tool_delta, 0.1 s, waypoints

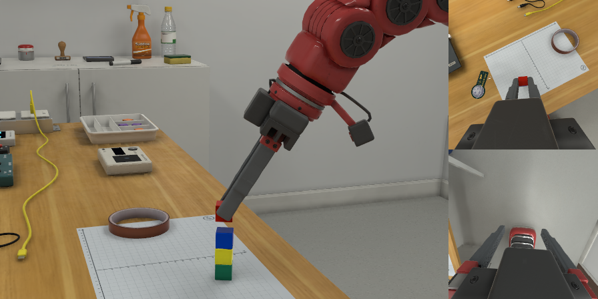R 422 -44 1519, 0 100 0, 95 0 32, 80. L 9 236 688, -50 86 3, 6 0 100, 19. Camera 327, 0 24 97, 100 -2 0

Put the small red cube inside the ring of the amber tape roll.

R500500500 L516512493500500500481
